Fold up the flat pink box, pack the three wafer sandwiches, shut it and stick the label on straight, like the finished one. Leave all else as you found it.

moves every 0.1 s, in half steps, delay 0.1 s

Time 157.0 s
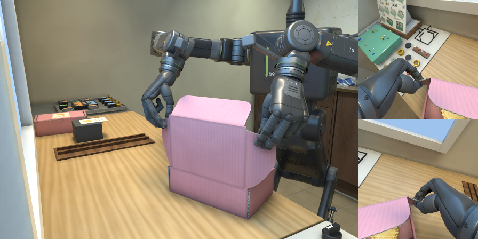C514 R492548434531590469405526481000t512540624i520551625m505554625r490543556l478542551e487497532 L543548393463590523497474597000t512461624i520450624m507447625r490457556l478458551e637521409

R528510510479550467500 L504510532528452527500t507466482i500513494
R531510509477548468500e491518520 L501512533525452528500i497510495e513530506
R532512507475550472500t502518493i500492497m500492497 L497512533521452528500t502481493i498505498m498509496
R533512503473550477500t499501500i500500501m500500501 L494514534515450530500t499499500i501500500m500500501
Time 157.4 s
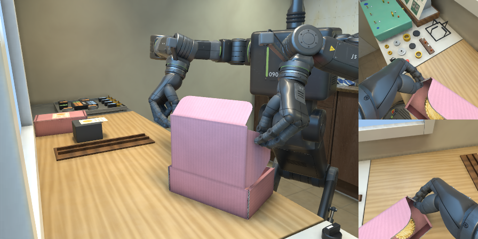C514 R496549435532578446410542508000t514537624i520551625m504553623r490543556l478542551e485500535 L544549398441578519471458586000t514463625i522450625m507447624r490457556l478458551e640526409

R534514502471550481500t499501500i500501500m500501501 L491516535513450532500t499500500i501499500m500499501
R535514500472550484500 L490516533508450532500i501499500
R534518502472540490500 L493518532503460529500i500499500
R534524506471522501500e499574506 L500522530491476527500
